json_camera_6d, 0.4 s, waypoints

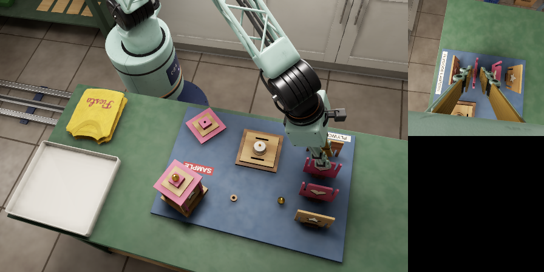R 346 60 999, 45 51 74, -28 86 -42, 26. Camera 1103, -13 -47 -87
{"arm": {"position": [0.346, 0.060, 0.999], "rotation": [0.849, 0.013, -0.529, -0.277, 0.862, -0.424], "gripper": 0.026}}

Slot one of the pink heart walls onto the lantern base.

{"arm": {"position": [0.352, 0.077, 1.031], "rotation": [0.848, 0.012, -0.530, -0.277, 0.862, -0.424], "gripper": 0.026}}
